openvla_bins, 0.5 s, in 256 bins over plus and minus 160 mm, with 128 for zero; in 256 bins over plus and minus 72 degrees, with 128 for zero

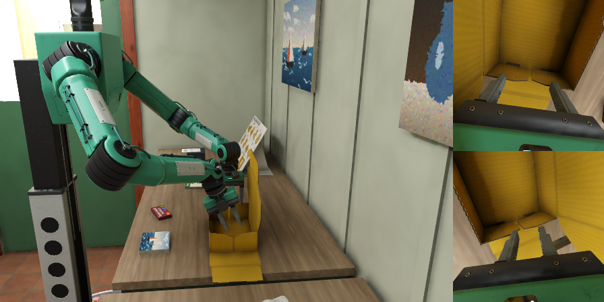R 21 246 1190, 40 87 28, 92 -40 -5, 36. L 13 202 1423, 2 96 27, -100 3 -7, 80. Base. Camera 668, -1 -96 -27

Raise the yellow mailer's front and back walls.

122 128 128 160 205 155 83 128 128 128 128 128 128 186 128 128 128
